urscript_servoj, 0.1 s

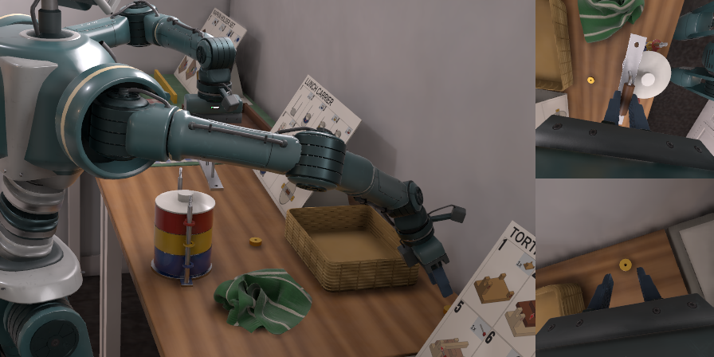R joints 86 44 -116 62 -106 42 -124, 647 -415 920, 47 -19 -86, -38 -93 0, 42. L joints 98 14 -90 106 98 -90 -21, 362 -13 1095, 0 1 -100, -92 39 0, 15. Torso joints 482. Base. Camera -531 -1379 1668, 57 74 -35, 81 -58 8
servoj([1.4974, 0.7621, -2.0265, 1.0783, -1.8561, 0.7343, -2.1672]) # right
rq_move(157) # right
servoj([1.7136, 0.2495, -1.5672, 1.8580, 1.7105, -1.5743, -0.3639]) # left
rq_move(220) # left
set_torso([0.482])
set_base([0.000, 0.000, 0.0000])

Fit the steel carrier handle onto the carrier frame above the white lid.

servoj([1.4976, 0.7628, -2.0266, 1.0794, -1.8569, 0.7343, -2.1662]) # right
servoj([1.7144, 0.2546, -1.5654, 1.8872, 1.7114, -1.5724, -0.3401]) # left
rq_move(240) # left
